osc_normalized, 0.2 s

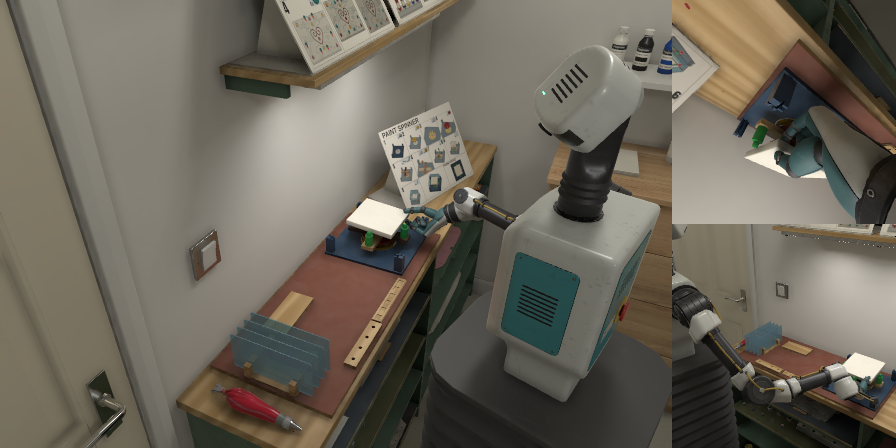R 588 -467 103, 95 28 10, 7 11 -99, 2, tips 15 36 123, 16 61 124, 7 45 62, -10 43 56, -22 41 51. Base. Camera -187 728 970, 56 -63 -54, -75 -66 -1

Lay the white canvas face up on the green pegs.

[-0.002, 0.000, 0.022, -0.027, 0.028, 0.008, 1.00, 0.000, 0.000, 0.000, 0.000, 0.000, 0.000, 0.000, 0.000, 0.000, 0.000, 0.000, 0.000, 0.000, 0.000, 0.000, 0.000, 0.000, 0.000]
